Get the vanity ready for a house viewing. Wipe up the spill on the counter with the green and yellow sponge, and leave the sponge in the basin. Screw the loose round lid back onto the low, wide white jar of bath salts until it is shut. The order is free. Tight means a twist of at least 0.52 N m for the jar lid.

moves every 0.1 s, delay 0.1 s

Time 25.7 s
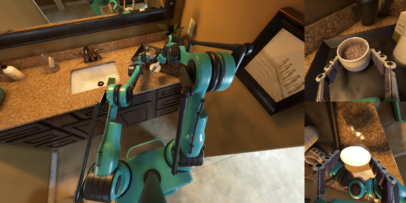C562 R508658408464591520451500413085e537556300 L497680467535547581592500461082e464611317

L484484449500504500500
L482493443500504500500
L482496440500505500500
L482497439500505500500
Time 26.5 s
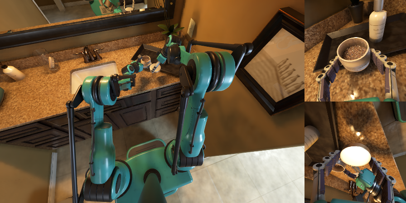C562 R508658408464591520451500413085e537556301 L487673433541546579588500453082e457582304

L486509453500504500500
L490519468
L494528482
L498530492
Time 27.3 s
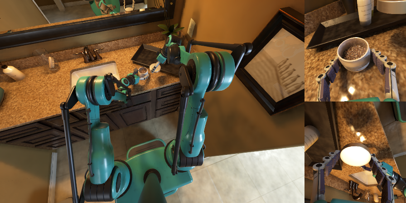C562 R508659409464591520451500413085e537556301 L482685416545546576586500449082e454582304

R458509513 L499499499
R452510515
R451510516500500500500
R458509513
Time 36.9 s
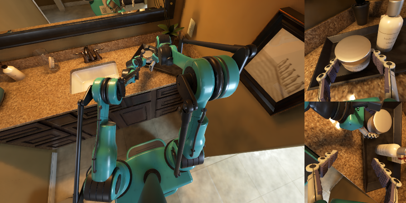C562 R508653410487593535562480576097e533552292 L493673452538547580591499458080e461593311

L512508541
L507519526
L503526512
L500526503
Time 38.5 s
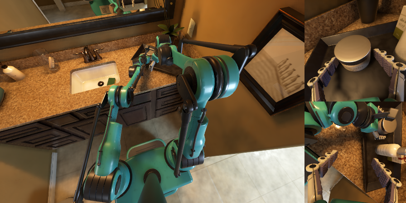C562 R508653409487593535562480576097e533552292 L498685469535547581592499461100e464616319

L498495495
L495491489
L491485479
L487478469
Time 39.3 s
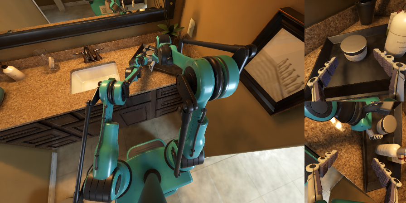C562 R508653409487593535562480576097e533552292 L492676457535546582592500461100e462598313

L486469464
L488475472
L492483481
L495490489
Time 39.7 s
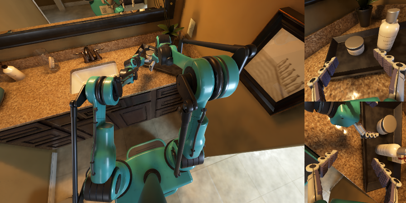C562 R508653410487593535562480576097e533552292 L488666445535546582592500461100e459583305

L498495495
hold
hold
hold
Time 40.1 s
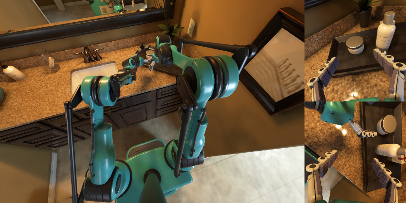C562 R508653410487593535562480576097e533552292 L486665442535546581592500461100e459580303

hold
hold
L501498499
hold
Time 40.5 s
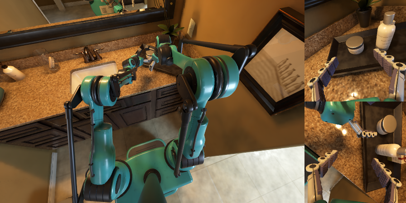C562 R508653410487593535562480576097e533552292 L486664442535546581592500461100e459580303

hold
hold
L499498498
hold
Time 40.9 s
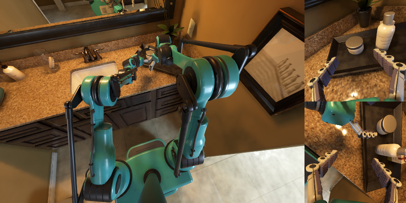C562 R508653410487593535562480576097e533552292 L487664442535546581592500461100e459580303

hold
hold
hold
hold
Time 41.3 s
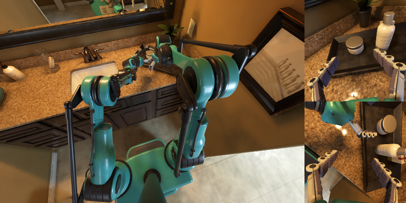C562 R508653410487593535562480576097e533552292 L487664442535546581592500461100e459580303

hold
hold
hold
hold
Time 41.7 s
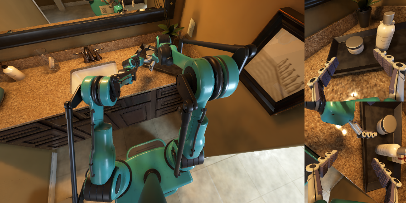C562 R508653410487593535562480576097e533552292 L487665442535546581592500461100e459580303

hold
hold
hold
hold
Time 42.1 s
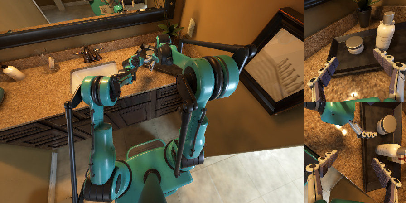C562 R508653410487593535562480576097e533552292 L487665442535546581592500461100e459580303

hold
hold
hold
hold
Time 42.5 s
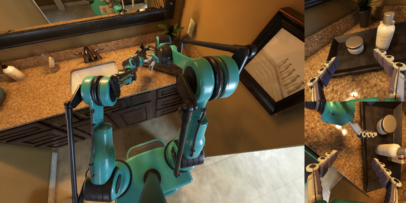C562 R508653410487593535562480576097e533552292 L487665442535546581592500461100e459580303

done
